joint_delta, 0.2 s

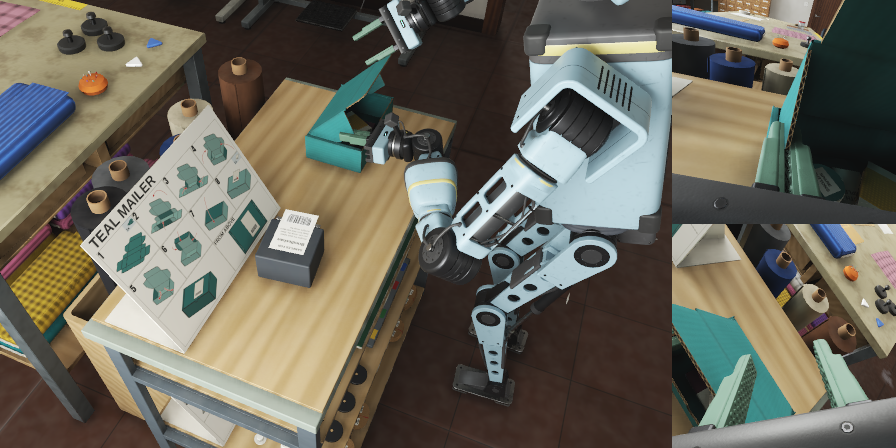R joints 104 31 -89 123 35 -71 24, 510 -11 1102, 75 37 -55, 66 -37 65, 52. L joints 42 29 -66 113 -44 -68 79, 511 103 930, 99 -3 -14, -3 -100 -1, 2. Torso joints 480. Base. Camera 100 1165 1895, 25 -61 -75, -93 -38 0

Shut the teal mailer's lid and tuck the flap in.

R528510481471568550386504 L500500500499498500501498 B500500500
